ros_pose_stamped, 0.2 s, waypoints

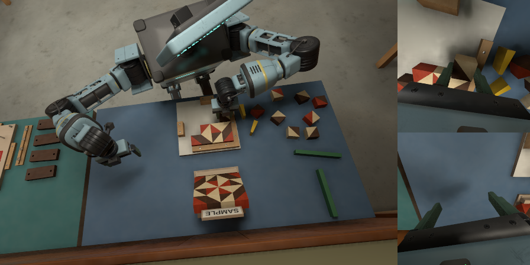R 457 -381 171, -1 0 -100, 0 100 0, 110. L 373 76 67, 0 -1 -100, 24 97 -1, 47. Base. Camera 784 -107 937, -39 5 -92, 32 94 -9
right_pose: {position: {x: 0.4571, y: -0.3815, z: 0.1713}, orientation: {x: 0.000, y: -1.000, z: 0.000, w: 0.007}}
right_gripper: {position: 0.1100}
left_pose: {position: {x: 0.3734, y: 0.0763, z: 0.0670}, orientation: {x: 0.120, y: 0.993, z: -0.003, w: 0.002}}
left_gripper: {position: 0.0470}
base: {forward: 0.0000, left: 0.0000, turn_left: 0.000}

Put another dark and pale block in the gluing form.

right_pose: {position: {x: 0.4573, y: -0.3814, z: 0.1711}, orientation: {x: 0.000, y: -1.000, z: 0.000, w: 0.007}}
left_pose: {position: {x: 0.3744, y: 0.0765, z: 0.0575}, orientation: {x: 0.120, y: 0.993, z: -0.003, w: 0.002}}
left_gripper: {position: 0.0372}
base: {forward: 0.0000, left: 0.0002, turn_left: 0.000}
